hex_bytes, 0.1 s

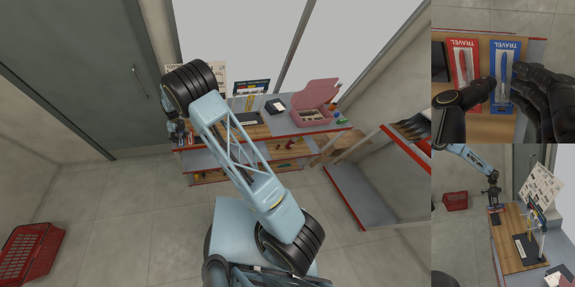R -250 808 620, 0 100 -1, -99 0 -16, 21, tips 0 -22 175, 30 23 177, 0 22 177, -30 23 177. Base. Camera 843, 0 82 57, 100 0 0

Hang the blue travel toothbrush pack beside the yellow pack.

8027EA75C8027E4800F54800800800800800800800800800800800800800800800
